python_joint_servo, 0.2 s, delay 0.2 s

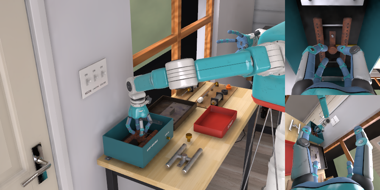R joints 22 26 -26 141 55 -51 83, 341 -11 349, 34 94 -7, 94 -33 9, 126, tips 0 -73 123, 72 0 123, 0 72 123, -72 0 123. L joints 61 76 -82 83 -85 64 -106, 459 492 85, 0 0 -100, -56 -83 0, 38, tips 0 26 123, 26 0 123, 0 -25 123, -26 0 123. Torso joints 563. Base. Camera -396 1367 824, 62 -66 -42, -74 -67 -4
right.servo_j([0.386, 0.454, -0.452, 2.461, 0.954, -0.888, 1.449])
right.gripper.move(0.126)
right.move_thumb(0.000, -0.073, 0.123)
right.move_index(0.072, 0.000, 0.123)
right.move_middle(0.000, 0.072, 0.123)
right.move_ring(-0.072, 0.000, 0.123)
left.servo_j([1.064, 1.329, -1.440, 1.443, -1.491, 1.125, -1.847])
left.gripper.move(0.038)
left.move_thumb(0.000, 0.026, 0.123)
left.move_index(0.026, 0.000, 0.123)
left.move_middle(0.000, -0.025, 0.123)
left.move_ring(-0.026, 0.000, 0.123)
torso.move(0.563)
base.move(0.000, 0.000, 0.000)

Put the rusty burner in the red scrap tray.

right.servo_j([0.386, 0.454, -0.453, 2.461, 0.954, -0.887, 1.448])
left.servo_j([1.057, 1.324, -1.441, 1.438, -1.495, 1.117, -1.845])
left.move_middle(0.000, -0.026, 0.123)
left.move_ring(-0.025, 0.000, 0.123)
